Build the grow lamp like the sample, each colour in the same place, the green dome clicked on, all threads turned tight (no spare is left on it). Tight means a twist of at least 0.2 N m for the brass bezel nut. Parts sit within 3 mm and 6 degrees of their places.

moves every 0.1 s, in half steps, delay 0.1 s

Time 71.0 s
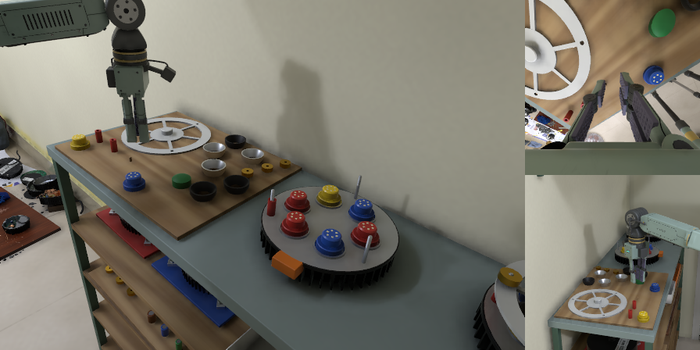C530 R435586436500600499515499401024e358539394

R414520561
R430522550
R450522537
R476514518
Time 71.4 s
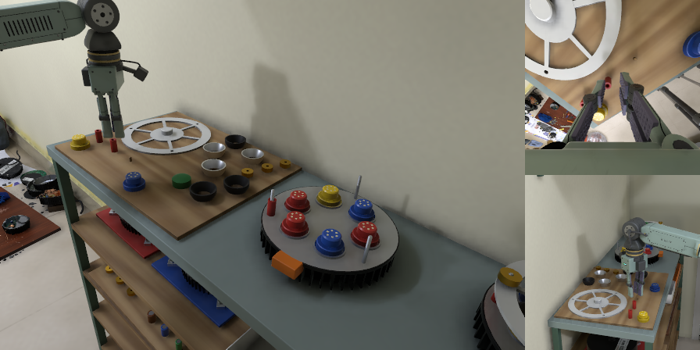C530 R418590448500600499515499401024e352543389

R491506506
hold
hold
R501518498
R503534497
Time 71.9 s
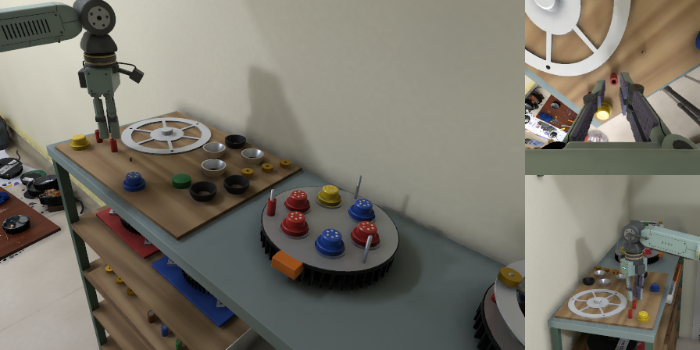C530 R416592449500600500515500401024e351544389

R501536498
R500524498
R500514500
hold
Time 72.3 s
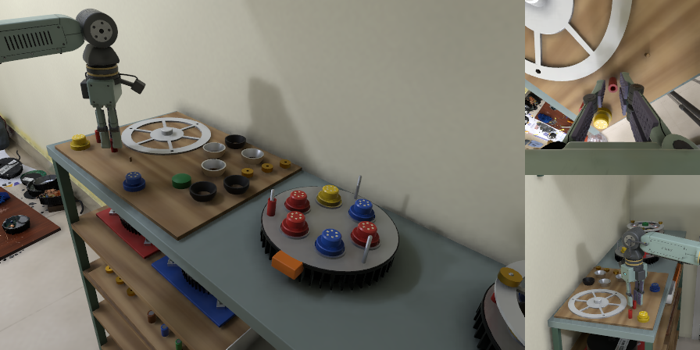C530 R416598449500600500515500401023e350547389

R500500500
R500498500500500500486
hold
R500500500
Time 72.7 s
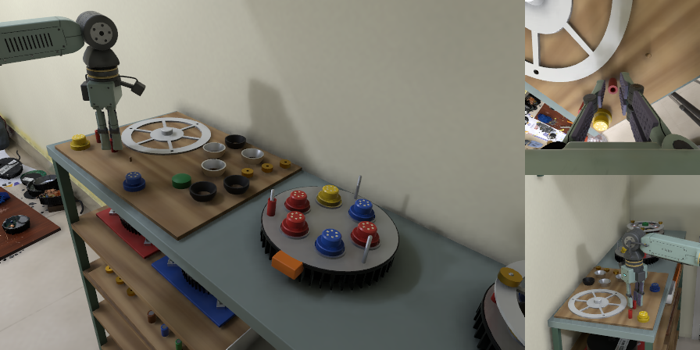C530 R416598449500600500515500401022e350547389

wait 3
R500500500500500500497
R500500500500500500497
R500500500500500500497
R500500500500500500506
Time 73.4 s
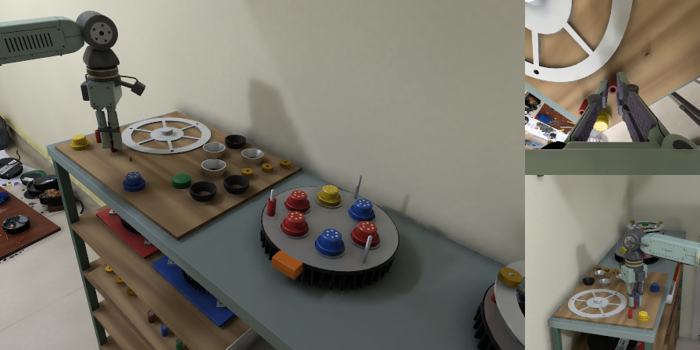C530 R416598449500600500515500401013e350547389

hold
hold
hold
R502474500
R511448495
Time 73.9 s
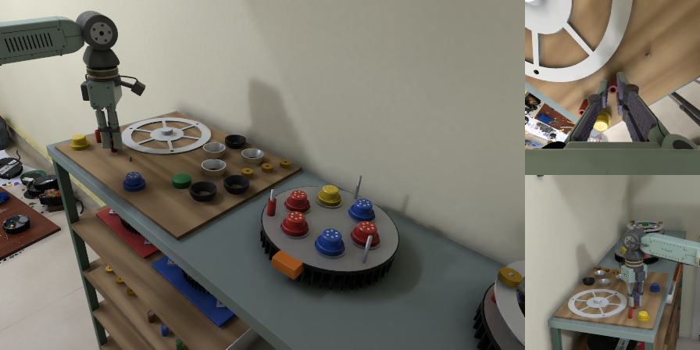C530 R416598449500600500515500401012e350547389

R538436486500502500500
R566438475500504500500
R589448468500504500500
R598460465500504500500
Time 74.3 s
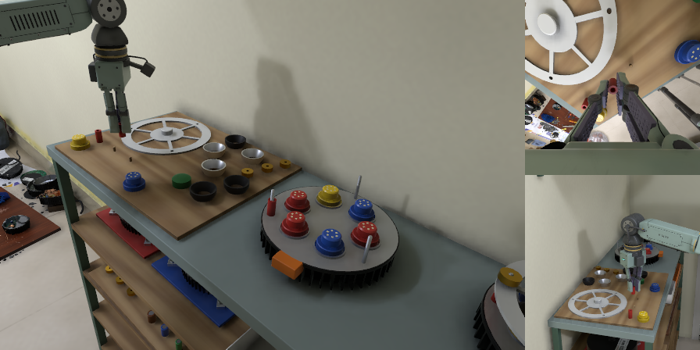C530 R426585445500600500513500401012e354541391

R600470463
R602474462500504500500
R602478462
R602482462500504498500
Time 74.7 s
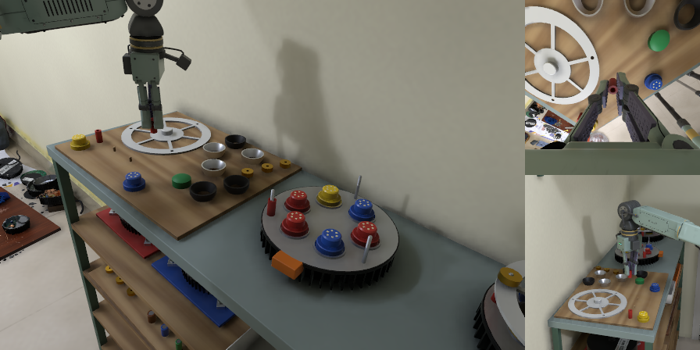C530 R447579438499600500511500401012e366534398

R602484462
R602486462500502498500
R604486462500504500500
R604488462
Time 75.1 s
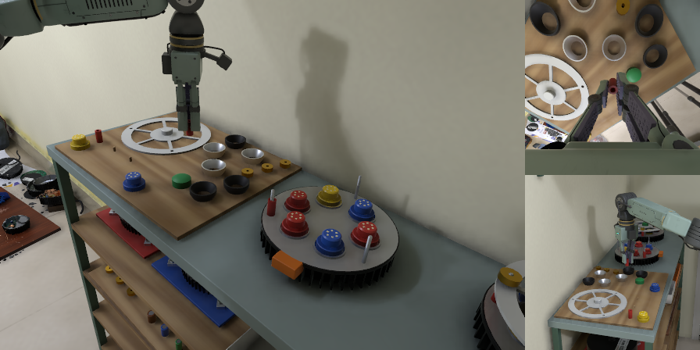C530 R469575430500600500509500400012e381530405

R604490462500504500500
R602492464
R600492465500502498500
R602492462501504498500
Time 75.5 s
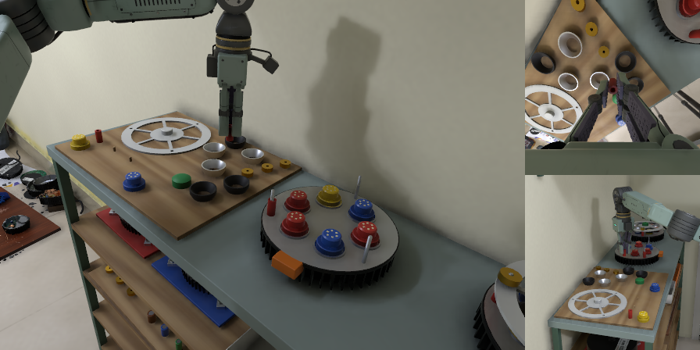C530 R491573422499600500507500400012e401526409

R602494462501504498500
R604496462
R602498462500502500500
R602498462500504500500
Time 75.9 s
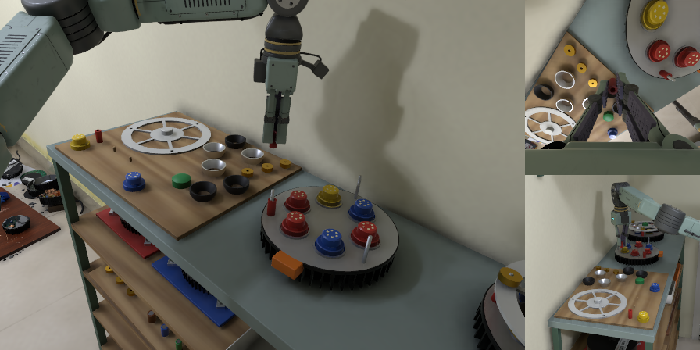C530 R513572414499600500505500400012e421525409

R604498462501504498500
R602500464501504498500
R604504462
R598508463500502498500
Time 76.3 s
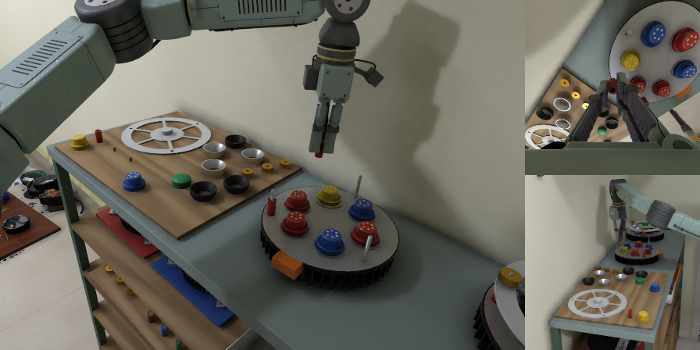C530 R535572406499600500502500400012e444526405

R581510471501504498500
R559512481
R531508490
R510504498
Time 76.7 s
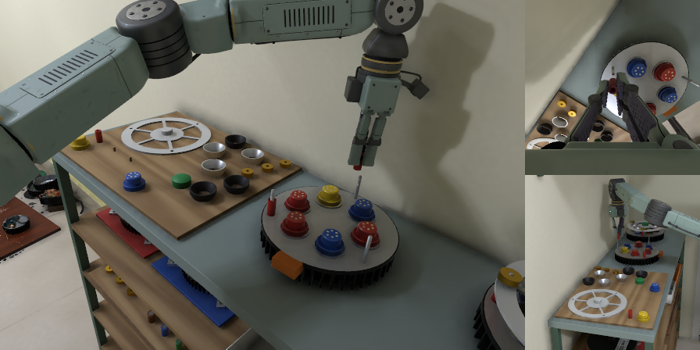C530 R551574400500600500500500400012e462529396

hold
hold
hold
R502508501
R507514502
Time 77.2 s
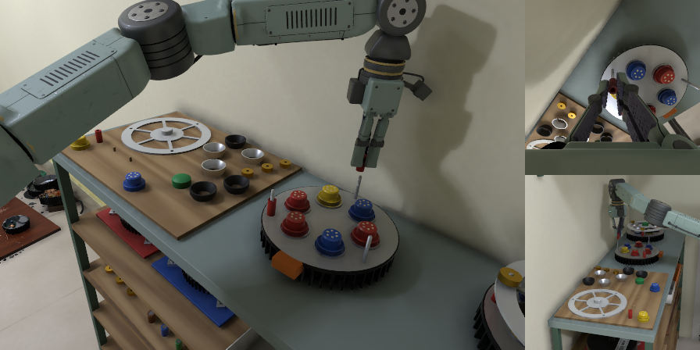C530 R551574400500600500500500400012e462529396

R506516500
R502516500
R500520500
R500528502
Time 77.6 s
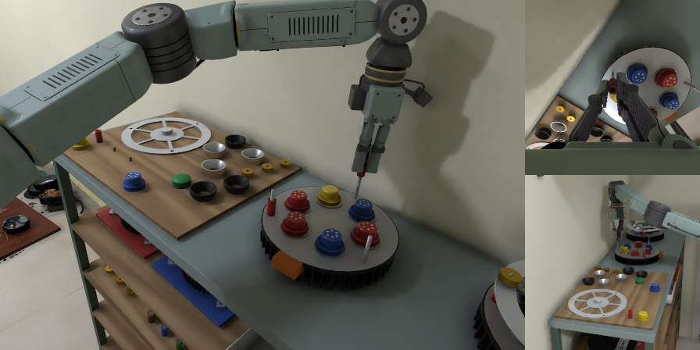C530 R552577400500600500500500400012e463531397

R500540500
R500548500
R500544500
R500534500
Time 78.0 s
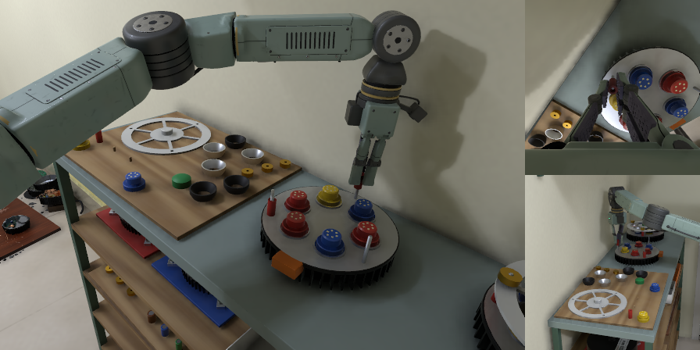C530 R552585400500600500500500400012e462534398

R500522500
R500512500
hold
hold
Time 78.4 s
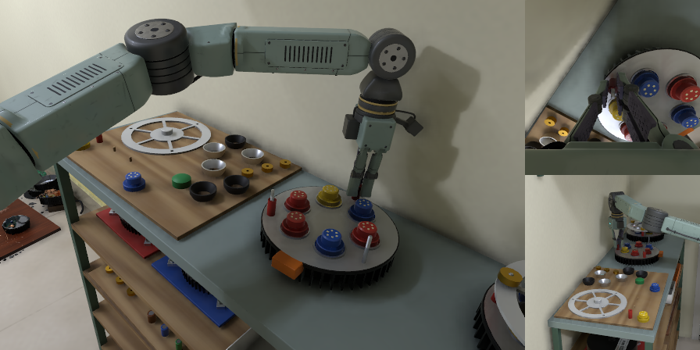C530 R552590400500600500500500400012e462536400

R500502500500502500511
hold
hold
hold
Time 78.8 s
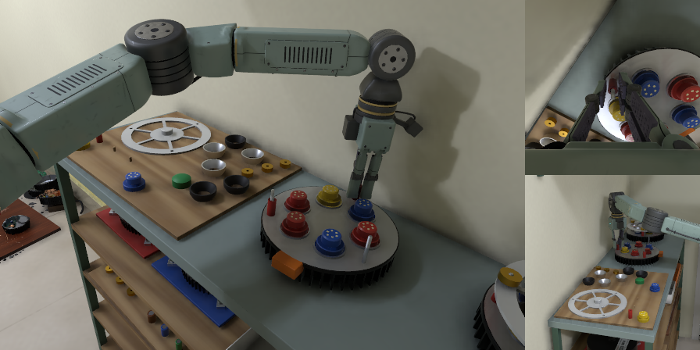C530 R552591400500600500499500400023e462537400

hold
hold
R500472500
R496446501
R485440506500498500500
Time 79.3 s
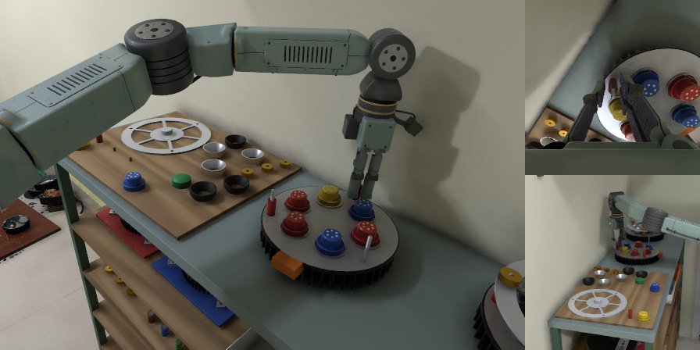C530 R552589400500600500499500400024e462536399

R468454512498496500500
R440472525498494500500
R414486536500494500500
R400496544500492502500
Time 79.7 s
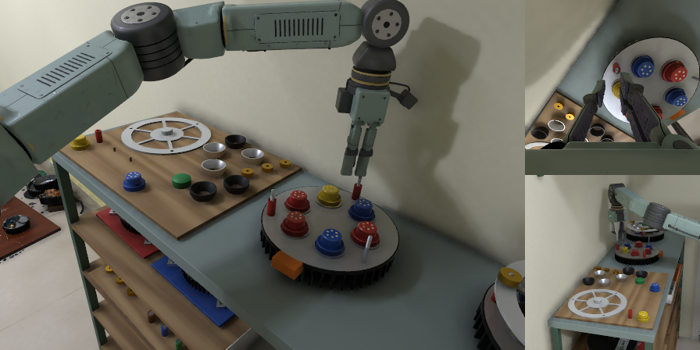C530 R543578404500600500502500400024e450530403

R399500542500492502500
R399504542499494502500
R397504542498494500500
R397504542498494500500
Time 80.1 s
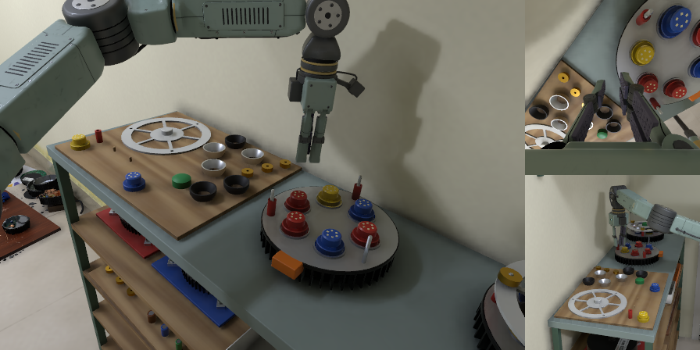C530 R521578413500600500507500400024e429528409

R397506542500492500500
R397508542500492502500
R399506542499494502500
R398506544499494502500
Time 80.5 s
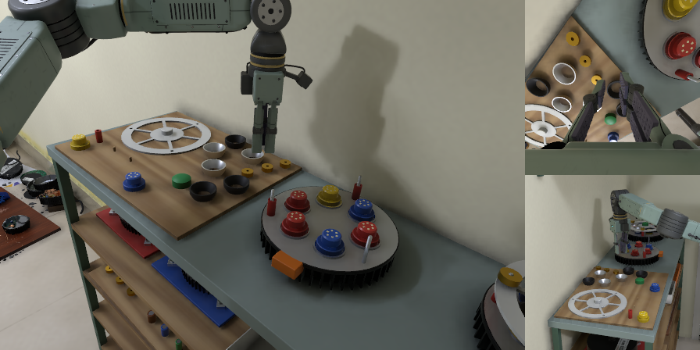C530 R502579420501600501512501401024e412528411

R399508542500492500500
R399508542500492500500
R397508542499494502500
R399508542499494502500
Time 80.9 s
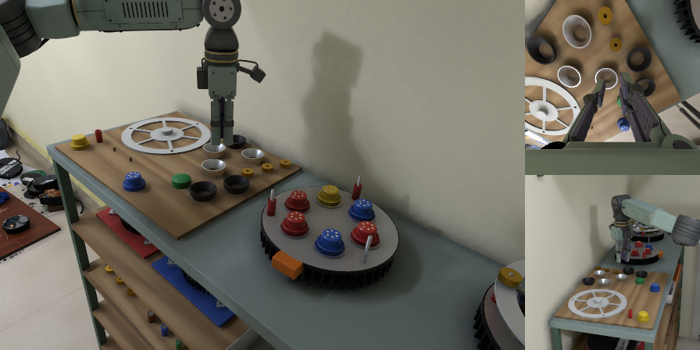C530 R480581429501600500517500401024e392529408

R399510542500494502500
R398510544500492500500
R397510542500492500500
R399510542500494502500
